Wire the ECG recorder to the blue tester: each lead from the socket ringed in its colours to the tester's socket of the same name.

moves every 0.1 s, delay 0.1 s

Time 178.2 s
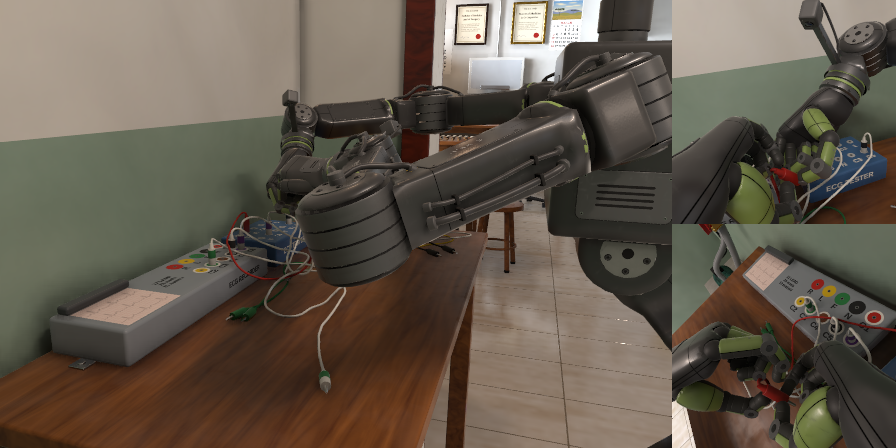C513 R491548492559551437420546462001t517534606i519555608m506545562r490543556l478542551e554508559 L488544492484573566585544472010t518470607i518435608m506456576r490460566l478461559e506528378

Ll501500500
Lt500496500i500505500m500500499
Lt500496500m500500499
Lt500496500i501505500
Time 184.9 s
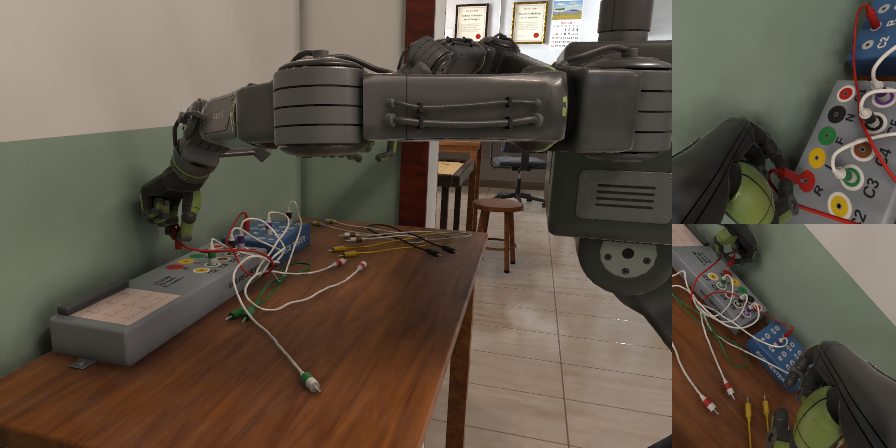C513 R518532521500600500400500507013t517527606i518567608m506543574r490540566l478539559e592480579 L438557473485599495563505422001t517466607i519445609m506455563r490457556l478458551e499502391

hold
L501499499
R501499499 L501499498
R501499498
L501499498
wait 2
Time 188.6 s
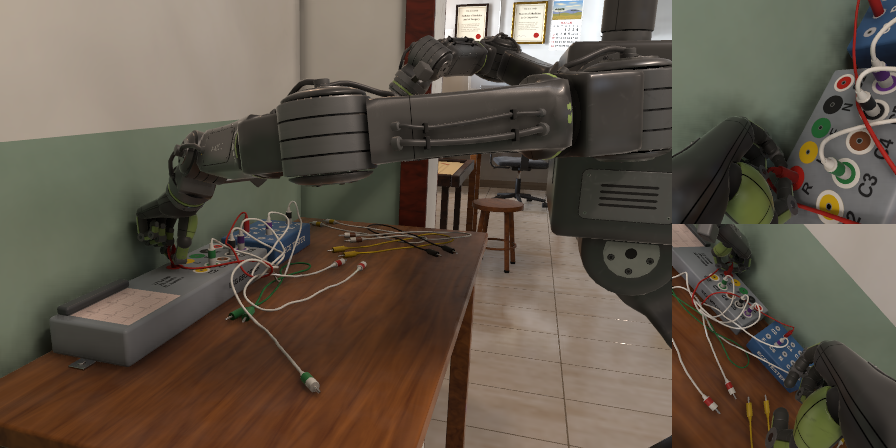C513 R518532520499600500400499507013t517527606i518567608m506543574r490540566l478539559e591480579 L436565472483599502563512423001t516466606i519444608m506455563r490457556l478458551e499509390

R499525489498507500500 L502502499t500517516i497481515m500500507r500502505l501503505
R500534484497511500500 Lt495528516i496466515m500501509r500502508l501502507
R501544480496514501500e467514490 Lt496531510i497466508m500501508l500501506
R501550479496514501500e464521489 L503506498t497533504i499481501m500500507r500501505
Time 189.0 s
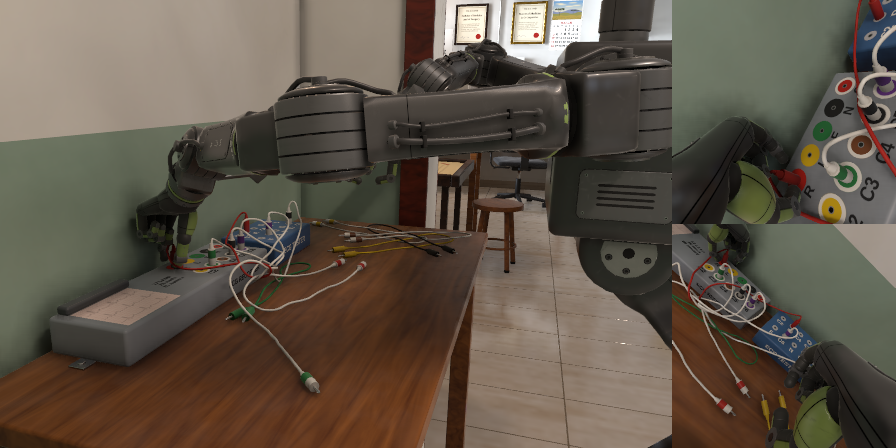C513 R518544515499600496402500520013t517527606i518567608m506543574r490540566l478539559e584483578 L436564473484599502563512423021t516474621i515420625m506456571r490459563l479461557e499508390

R501549483497511501500e468526489 L505508498499500499500t498533501i500495500m500500505r500500502
R501546487498508501500e476529492 L508506500t500533498m500500501r500500501
R502538492e485526494 L512503502t504529496i500501500m500500499
R502529496499502500500e491518495 L515498504t507520496m500500498
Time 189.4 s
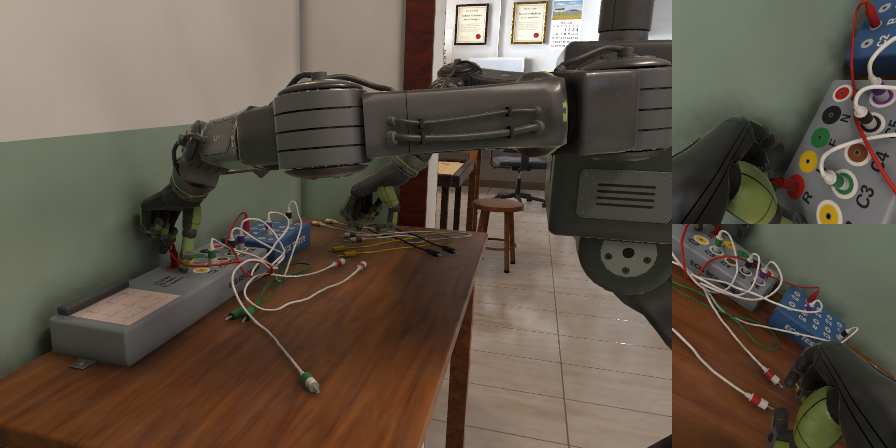C513 R518566509498600492406500534013t517527606i518567608m506543574r490540566l478539559e571493573 L438563474485599501563510423054t509502624i515409626m506456576r490459566l478461559e499507390

R502518498 L514489505t507508498
R502511500 L512481504t504499500
L510478503t502494501
R501501500 L509478502t500491501
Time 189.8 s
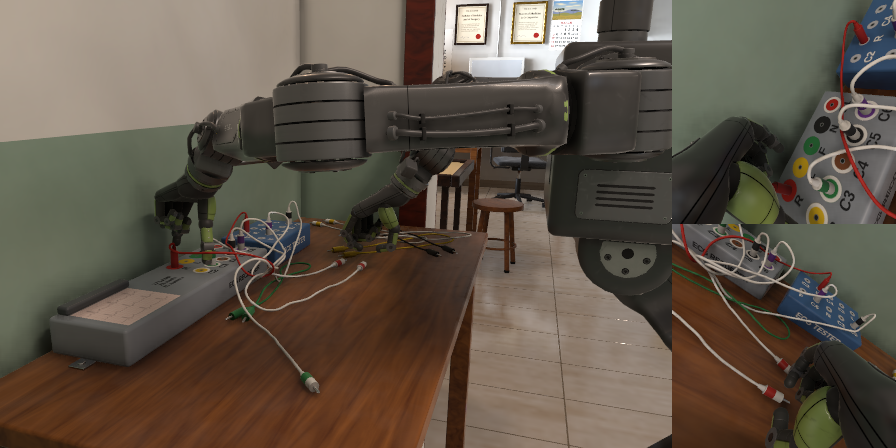C513 R519573508498600492406501535013t517527606i518567608m506543574r490540566l478539559e568499572 L443558476485599501563510423065t518513622i515410625m506456575r490459566l478461559e499505389

L508478502t499490501
L508478501t498490501
L508478501501500500500t498492501e501487497
L511478501502499499500t498494501
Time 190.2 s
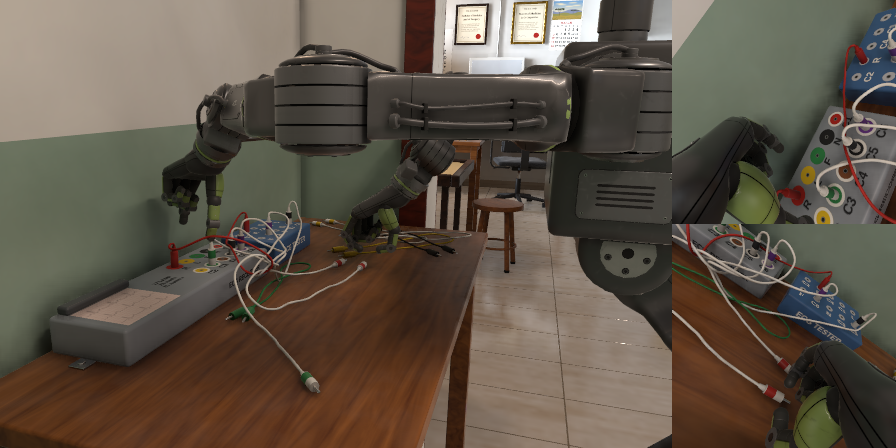C513 R519573508497600492406501535013t517527606i518567608m506543574r490540566l478539559e568500572 L446549477484599501563511423052t517500623i515410625m506456574r490459566l478461559e499501387

L519478499506497498500
L527480498511495497500t500497499i500503496
L538482496518493495500t501492493i501512482
L546483495523491493500t501489484i501511483
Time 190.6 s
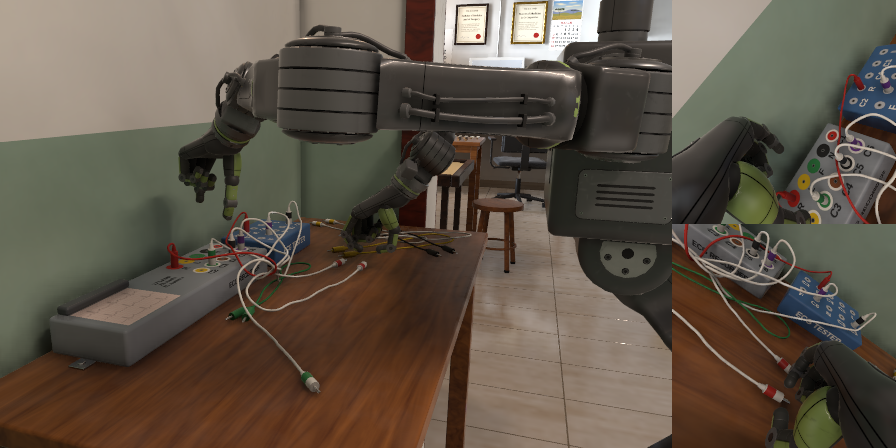C513 R519573508497600491406501535013t517527606i518567608m506543574r490540566l478539559e568500572 L455541477487598512567518428045t515495623i515413623m506456574r490459566l478461559e501497382

L551484494526490492500t500491484i501509488
L553485495527490492500t500492489i501510497
L550486495524490492500t501490496i501511500e515519472
L543488496521491493500t501494499i501505500e513517479
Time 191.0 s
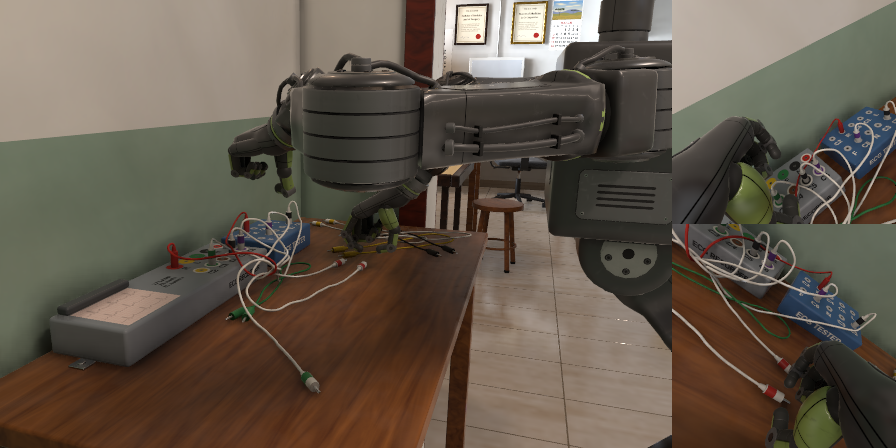C513 R519573508497600492406501535013t517527606i518567608m506543574r490540566l478539559e568500572 L477534476493588547579534449024t516482607i517428608m506456574r490459566l478461559e507505365

L531491498516494495500i500503500e509514488
L519494499510497497500
L509498500504499498500
Lt500497500i500501500
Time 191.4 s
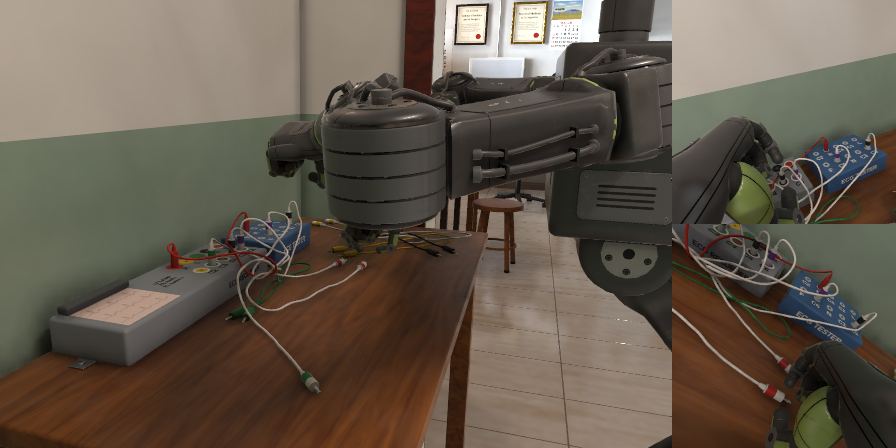C513 R519573508498600492406501535013t517527606i518567608m506543574r490540566l478539559e568500572 L489530475494577563585537463017t517477606i517433608m506456574r490459566l478461559e511511359

Lt500496500
L501499500500500500500t499500500i500502500
R501499500 Lt500496499i501506498m500500498r500500499l500499499
Lt500499499i500502499m500500499r500501500l501500500
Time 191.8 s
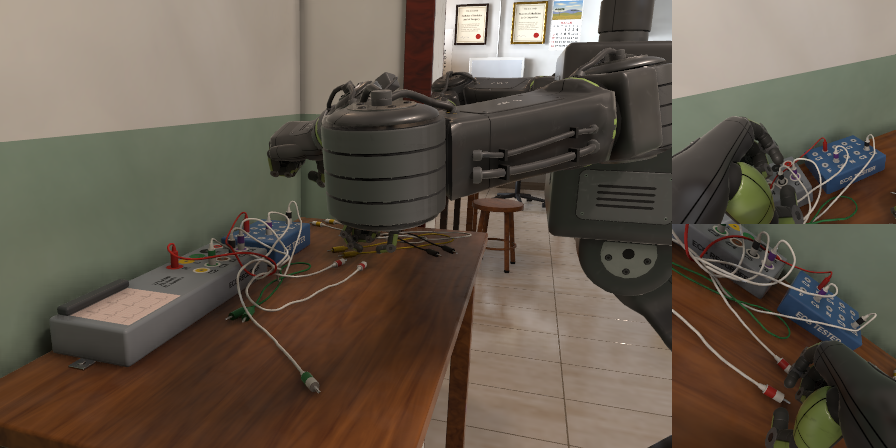C513 R519573508497600492406501535013t517527606i518567608m506543574r490540566l478539559e568500572 L489530475494577564585537463014t517475606i517434608m506456574r490459566l478461559e511511359

Lt501498500i500498500m500500501r500500501
Lm500500501r500500501l500500501
hold
R500499501 L501499501
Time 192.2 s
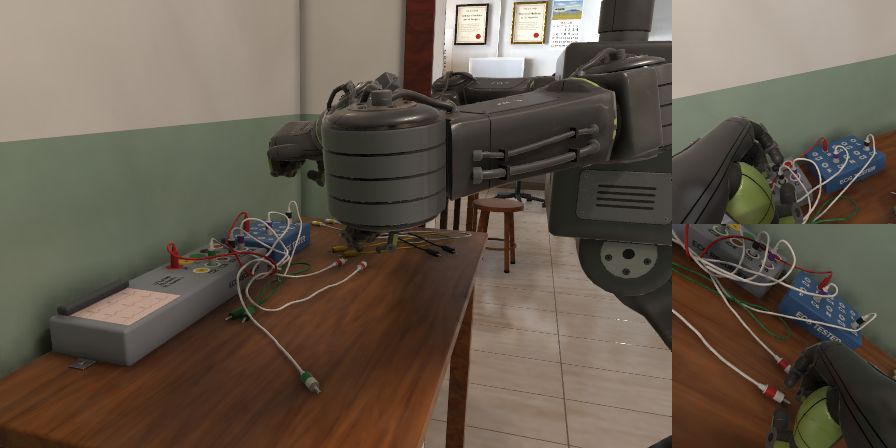C513 R519573508497600492406501535013t517527606i518567608m506543574r490540566l478539559e568500572 L489530475494577564585537463012t518472606i518434607m506457574r490460566l479461559e511511359

hold
hold
hold
R500501501
R498504503
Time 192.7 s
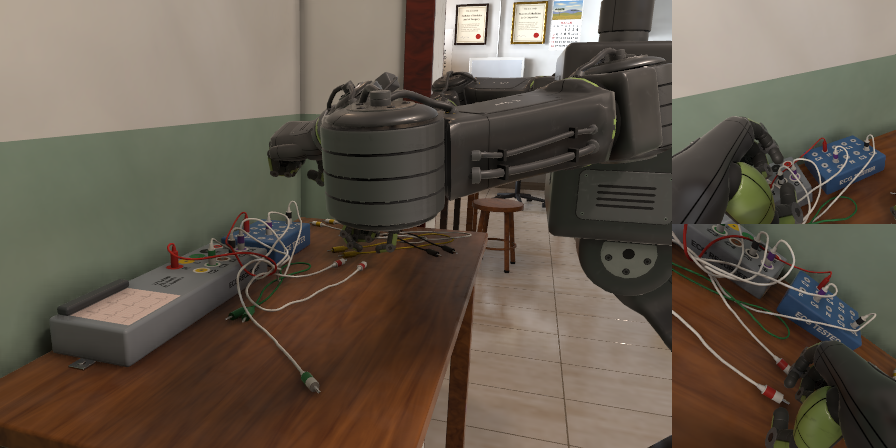C513 R518573508497600492406501535013t517527606i518567608m506543574r490540566l478539559e569500572 L489530476494577564585537463012t518472606i518433607m506457574r490460566l478461560e511511359

R496509506
R495511507501501501500
R496512505
R497511502
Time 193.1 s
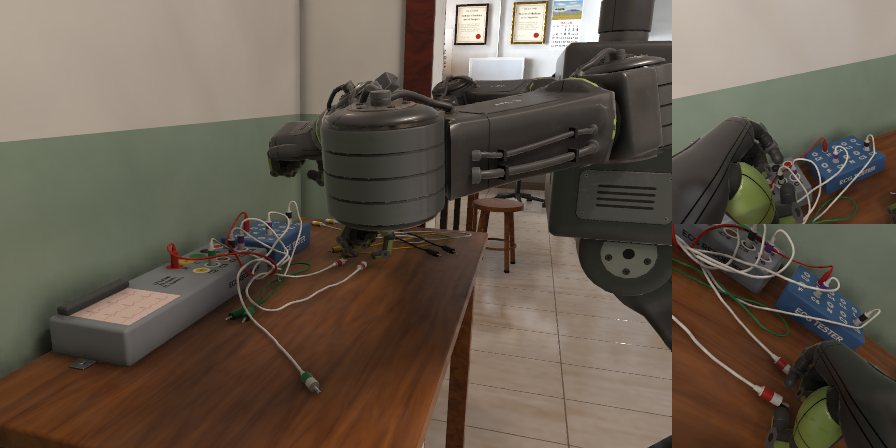C513 R516577511497600492407500536013t517527606i518567608m506543574r490540566l478539559e569502572 L489530476494577563585537463012t518472606i518433607m506457574r490460566l478461560e511511359

R499509501
R501506500
hold
hold
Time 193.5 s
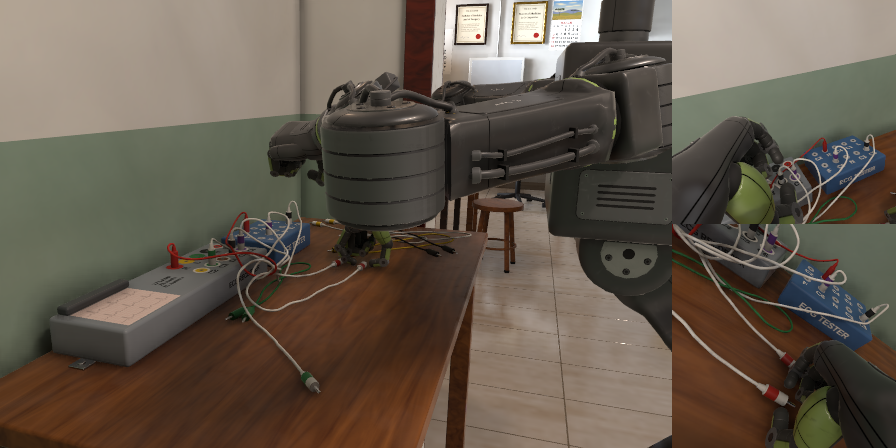C513 R516581511497600492407500536013t517527606i518567608m506543574r490540566l478539559e569505572 L489530476494577564585537463012t518472606i518433607m506457574r490460566l478461560e511511359

hold
R500499500
hold
R501500500
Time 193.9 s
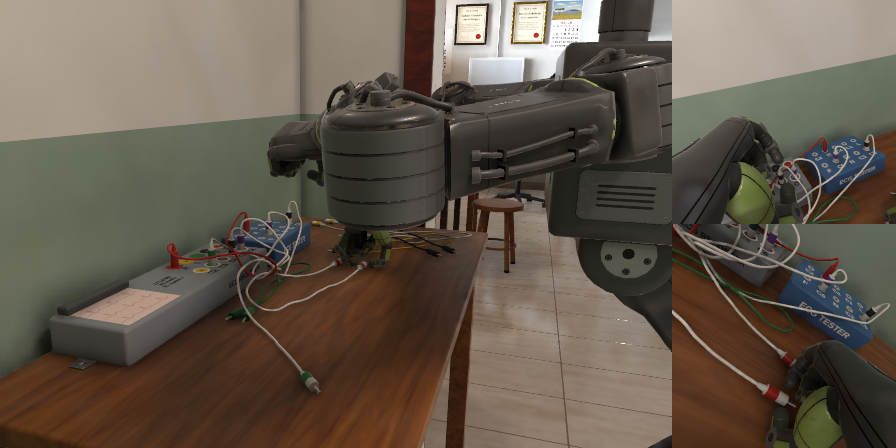C513 R516581511497600492407500536013t517527606i518567608m506543574r490540566l478539559e569505572 L489530476494577564585537463012t518472606i518433607m506457574r490460566l478461560e511511359

R501501500
R501502500
hold
R501502500t500505500i500495500
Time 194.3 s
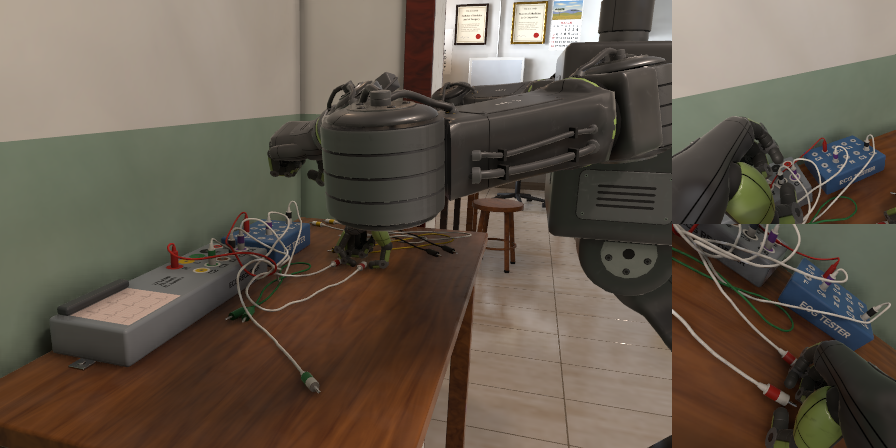C513 R516582511496600492407499536013t517527606i518566608m506543574r490540566l478539559e569505572 L489530476494577564585537463012t518472606i518433607m506457574r490460566l478461560e511511359

hold
R502501500
Ri501495500
hold
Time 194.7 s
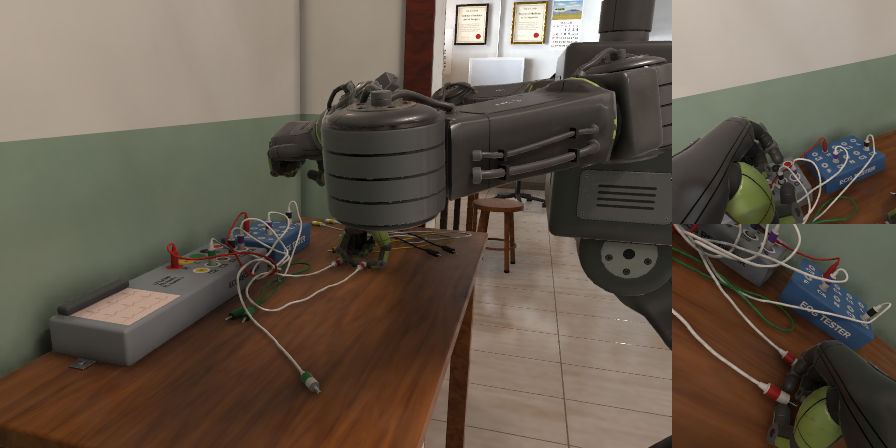C513 R516582511496600492407499536006t517532606i518562608m506543574r490540566l478539559e569505572 L489530476494577564585537463012t518472606i518433607m506457574r490460566l478461560e511511359

Rt501502500i501495500
R501501500t500503501i500496501
Ri499500501
Rt500501499i500498499m500500499
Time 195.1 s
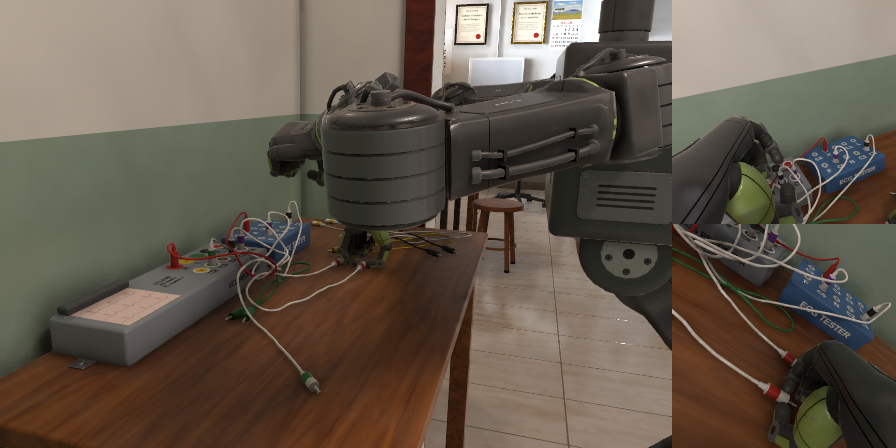C513 R515582511496600492407499536002t517533606i519557608m506543574r490540566l478539559e569505572 L489530476494577564585537463012t518472606i518433607m506457574r490460566l478461560e511511359

Rt501505497i501495496m500500497r500500497l501500498
Rt502507496i502491495
Ri501493496m500500497r500500497l501500497
Rt501508497i501492497m500500497r500500497
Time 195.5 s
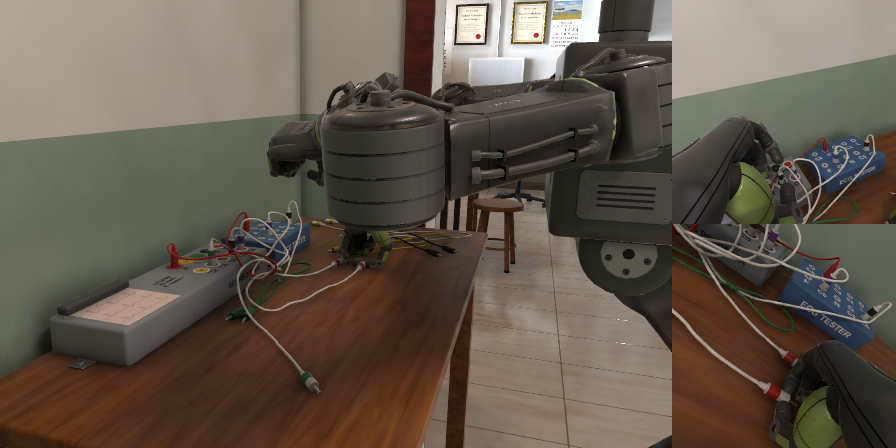C513 R515582511496600492407499536001t518534605i519556607m507543572r490540563l479539557e569506572 L489530476494577564585537463012t518472606i518433607m506457574r490460566l478461560e511511359

Rm500500497l501500498
Rm500500497r500500497l500500498
Rm500500497l500500498
Rm500500497r500501497l500500498
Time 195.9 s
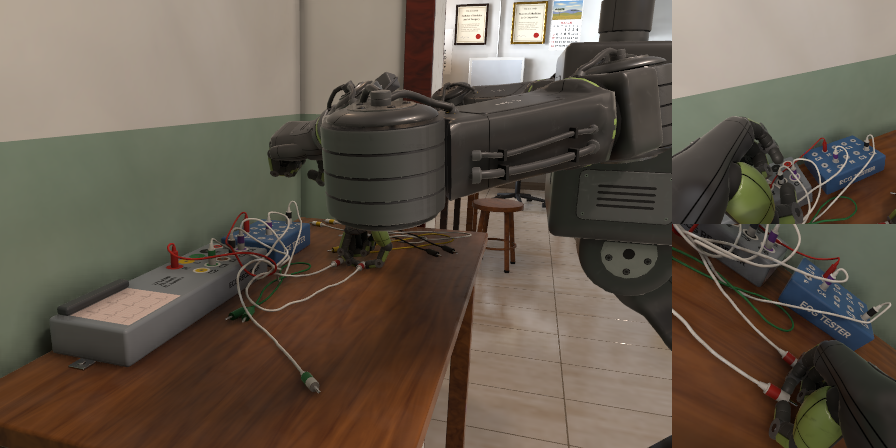C513 R515582511496600492407499536000t518535606i519556607m507544568r490540560l479539555e569506572 L489530476494577564585537463012t518472606i518433607m506457574r490460566l478461560e511511359

hold
Ri502492496m500500497r500501498l500501498
Lt499506500i499494500
R501498500m500501498r500501498
R501494500 Lt499505500
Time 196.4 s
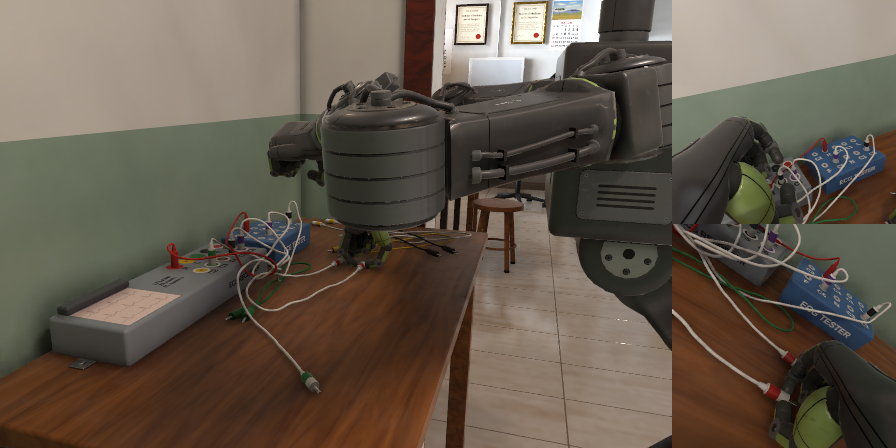C513 R515582511496600492407499536000t518535606i520556607m507544564r490541558l479540552e569506572 L489530476494577564585537463014t518473606i517432608m506457574r490460566l478461560e511511359

R500487500499500500500t501508496m500501499l500501499
R499480499498499499500r499501499
R496473496495496498500
R491468494490494496500e511478506
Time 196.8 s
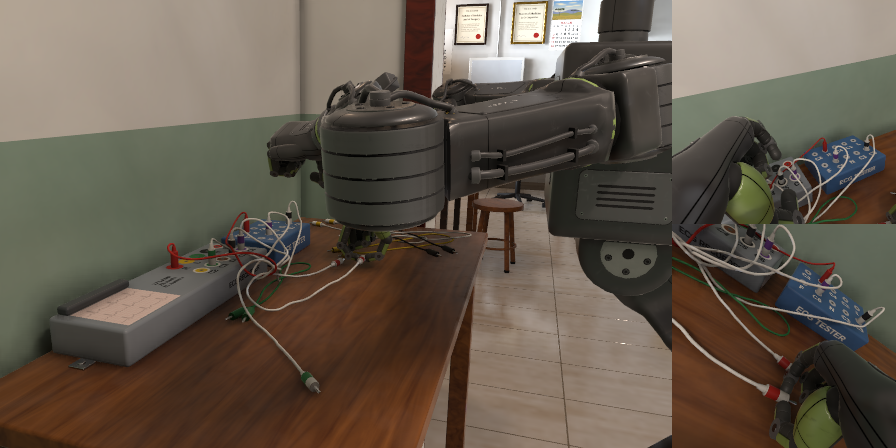C513 R515577511497600491407501535001t517535606i520556607m507545563r490542556l478541551e570503573 L489530476494577564585537463021t517478606i517427607m506457574r490460566l478461560e511511359

R485465491484490494500e514476507
R480465488480487492500 L501500500
R477470486478486491500
R476477485477486490500
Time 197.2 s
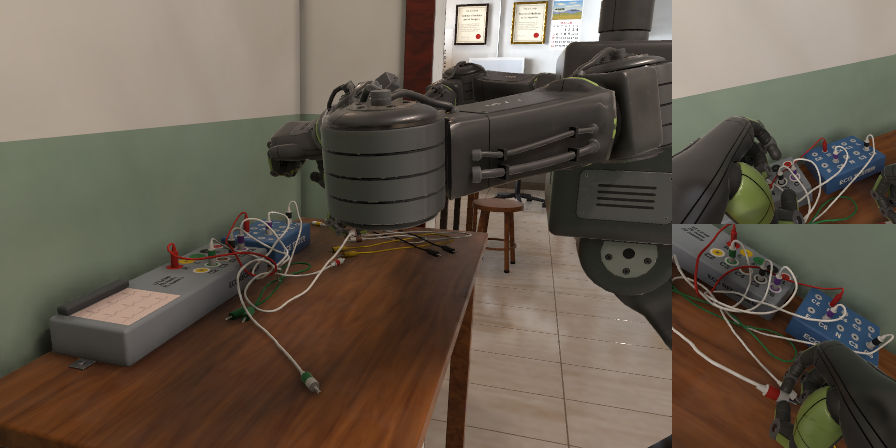C513 R510564506509595471403515521001t517535606i520556607m507545563r490542556l478541551e574494575 L489530476494577564585537463021t517478606i517427607m506457574r490460566l478461560e511511359

R475485485477486489500 L502501503
R475490485478486488500 L503503508
R477490484479486487500 L505507514
R480487484481487487500 L506511520501499501500
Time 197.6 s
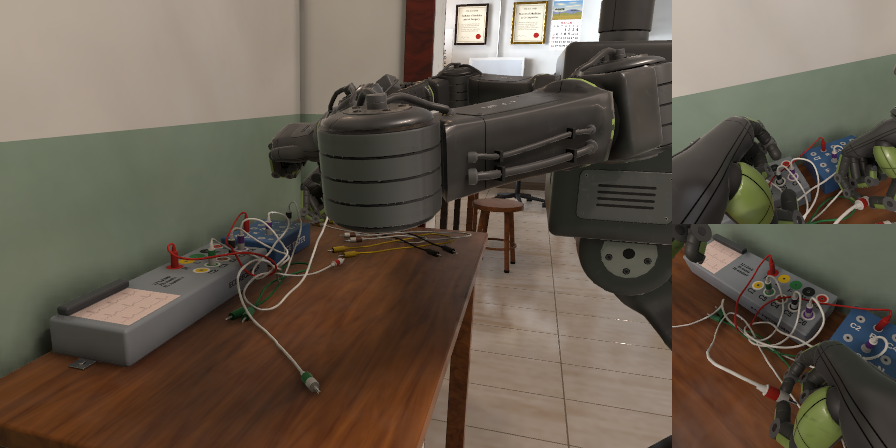C513 R499556499532578446406534493001t517535606i520556607m507545563r490542556l478541551e568497572 L489531477494577564585537463021t517478606i517427607m506457574r490460566l478461560e510512361

R483486486484489489500 L507512522
R486487489487491491500 L508512521
R491490492491493493500 L507509516
R495493494495496495500 L504505511
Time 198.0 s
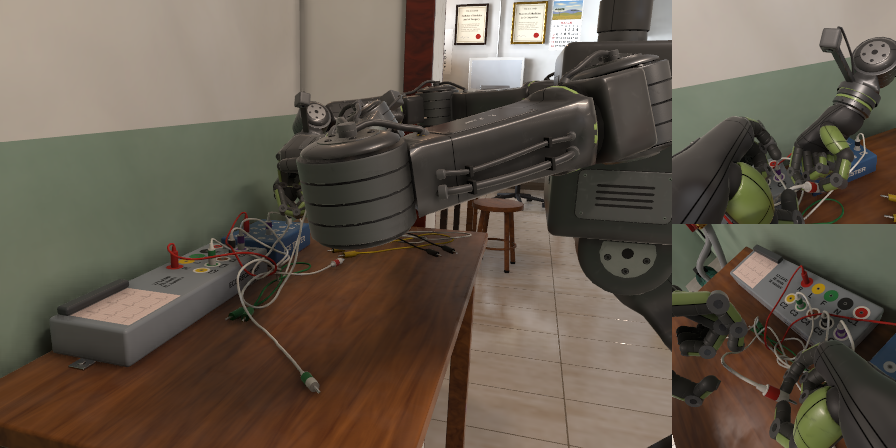C513 R492550493554556437416544468001t517535606i520556607m507545563r490542556l478541551e557506562 L491536486493576564586538464021t517478606i517427607m506457574r490460566l478461560e506518370

R499496497498498498500 L502502505
hold
hold
hold
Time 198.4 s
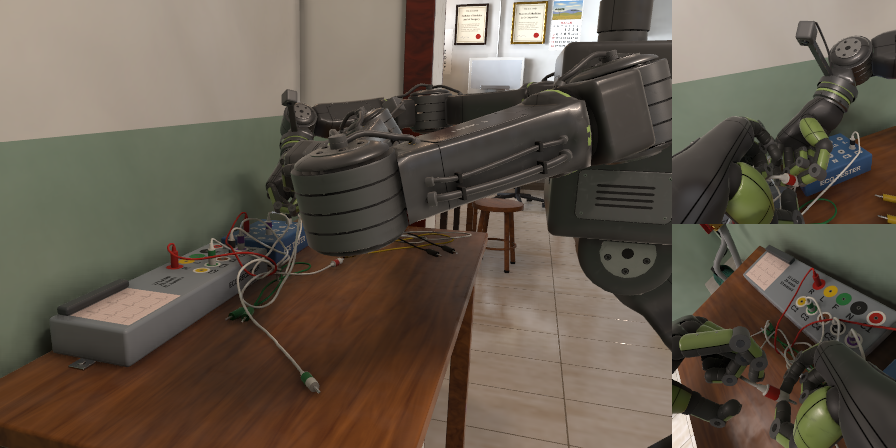C513 R491548491559550437420546462001t517535606i520556607m507545563r490542556l478541551e553508558 L492538489493576564586538464021t517478606i517427607m506457574r490460566l478461560e505520373

L499501501499500501500t501495500i501505500
L496504503497499501500e497497507
L494506505495499501500i500505500e495495511
L493508507494498502500t500498500i500503500e494496512
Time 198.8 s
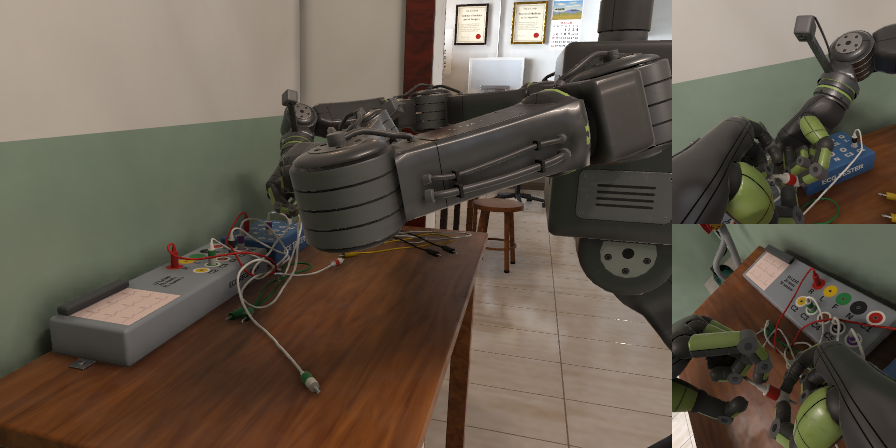C513 R491548491559551437420546462001t517535606i520556607m507545563r490542556l478541551e553508559 L491539490492578562585538464015t517474606i517432607m506457574r490460566l478461560e505519375

L496508507496499502500
L498507507498500501500t500499500
L501506505499500500500t500499499i501504499r500500499l501500499
Rt503508496i500492496r500501500 L501504504t500499500i500501500r499500500l501500500
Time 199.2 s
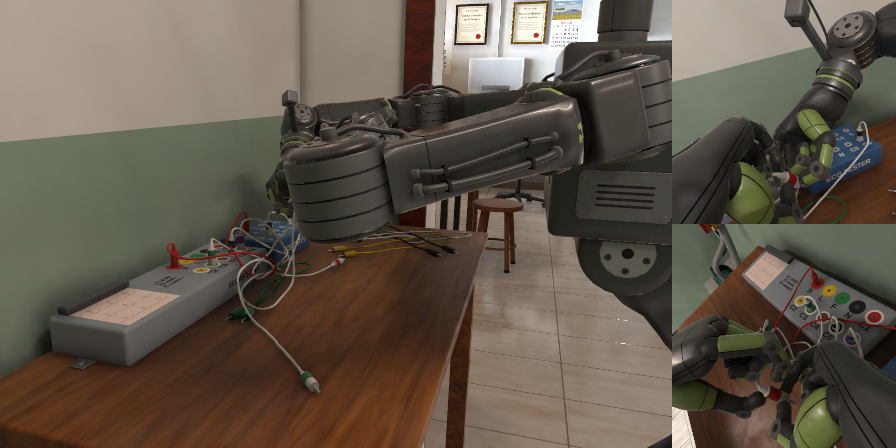C513 R491548492559551437420546463001t516535606i520556607m507545563r490542556l478541551e554508559 L489543492490581558585537463012t517472606i517434607m506457572r490460566l478461560e503519379

Lt500496499i501504499m500500501r500500499l500500499
Lt500500501i499498501m500500502r500500501l500500501
Lm500500503
Lm500499503
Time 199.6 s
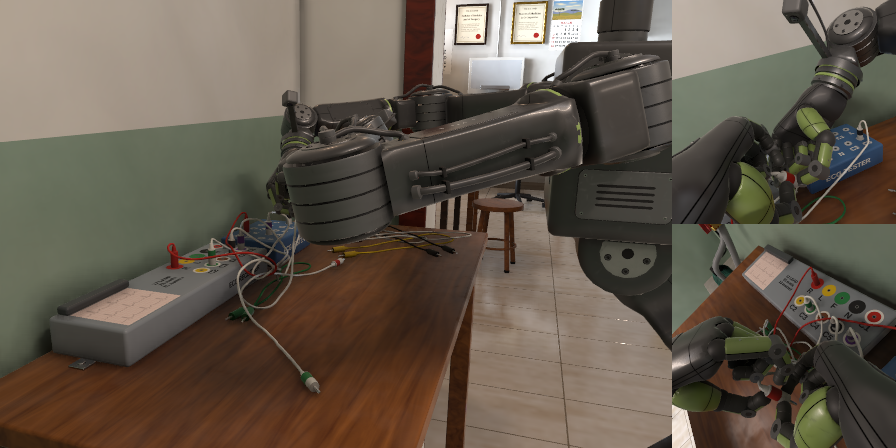C513 R491548492559551437420546463001t516535606i519556607m507545563r490543556l478541551e554508559 L488543493489581557585537463009t517471606i518436607m506457572r490460566l479461559e503519380

Lm500499503
Lt500495500i501505500
R500498498 Lm500500501
Li501505500
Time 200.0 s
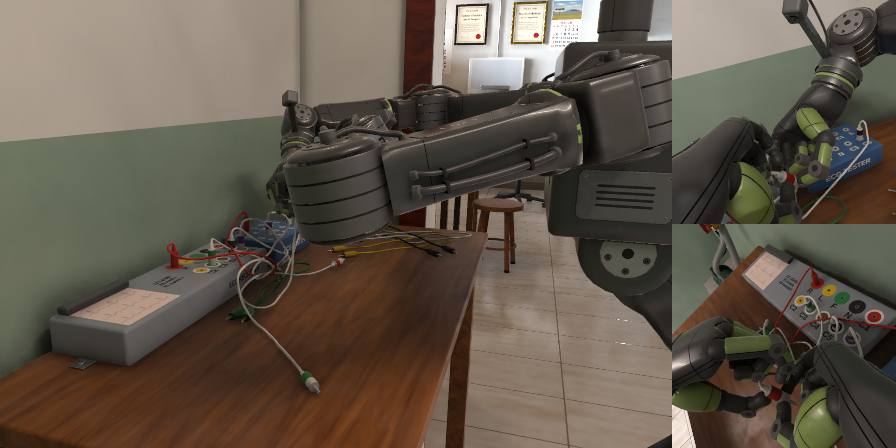C513 R491548492559551437420546463001t516535606i519556607m507545563r490543556l478541551e554508559 L488543493489581558585537463008t517470607i518436608m507456573r490460567l479461560e503519380

Lt500502500i500505500
Li500505500
Li500505500
Lt500501499i501506499
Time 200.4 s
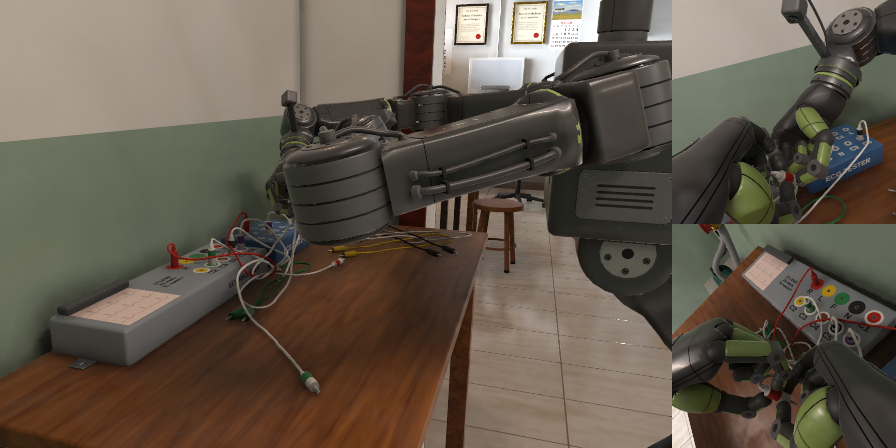C513 R491548492559550437420546462001t516535606i519556607m507545563r490543556l478541551e553508559 L488543493489581558585537463006t517470607i518443608m507457573r490460567l479461560e503519380

Li501505499
Lt501496498i501503498r500500499l500500499
Lt501487495i502509493m500500499r500500497l500500497
Lt502481491i503515489m500500497l501500497
